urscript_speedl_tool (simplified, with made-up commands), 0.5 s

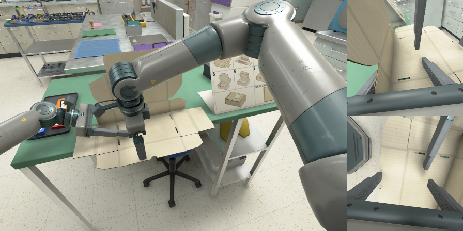R -120 451 397, -4 98 18, -28 -18 94, 127. L -196 467 491, 87 41 27, 27 5 -96, 93. Base. Camera 488, 0 65 76, 100 0 0

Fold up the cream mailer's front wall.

right: speedl(in_tool([0.010, -0.001, 0.004, -0.67, 0.00, 0.01]), a=5)
right: rq_move(1)
left: speedl(in_tool([0.000, 0.000, -0.001, 0.00, 0.00, 0.00]), a=5)
left: rq_move(70)
set_base([0.000, 0.000, 0.000])
